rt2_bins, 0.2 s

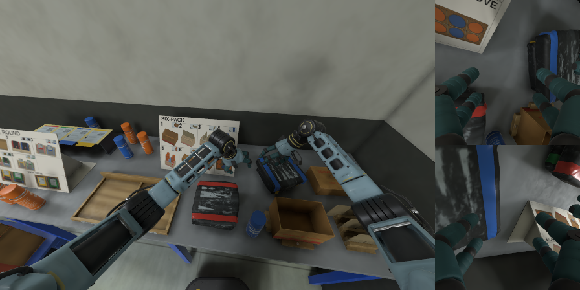R 579 -246 1007, 9 45 -89, -27 87 42, 69, tips 19 -43 131, 19 42 132, -19 42 131, -19 -42 132. L 548 -99 1005, 25 -38 -89, 11 -90 41, 70, tips 19 43 131, 19 -43 131, -19 -43 131, -19 43 131. Base. Head 0 44. Camera 137 -2 1532, 72 0 -70, 0 -100 0

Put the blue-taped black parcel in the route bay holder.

0 128 128 128 128 128 128 97 128 128 128 128 128 128 128 128 128 128 128 128 128 128 128 128 128 128 96 128 128 128 128 128 128 128 128 128 128 128 128 129 93 130 128 128
